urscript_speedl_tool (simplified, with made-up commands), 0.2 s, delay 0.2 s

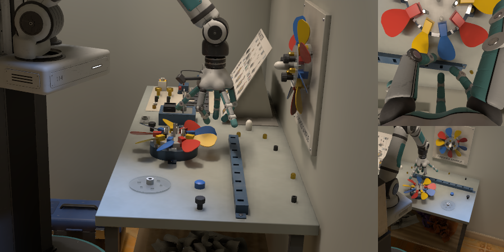R 90 509 1649, 3 100 -1, 73 -1 69, 40, tips 0 -28 146, 113 -37 129, 17 23 146, -16 23 146, -113 -37 129. Camera 614, 1 31 95, 100 -3 0

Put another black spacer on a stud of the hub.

speedl(in_tool([-0.033, 0.221, 0.088, -0.03, -0.01, 1.47]), a=5)
rq_move(191)
set_thumb([0.000, 0.000, 0.000])
set_index([0.000, 0.000, 0.000])
set_middle([0.000, 0.000, 0.000])
set_ring([0.000, 0.000, 0.000])
set_little([0.000, 0.000, 0.000])
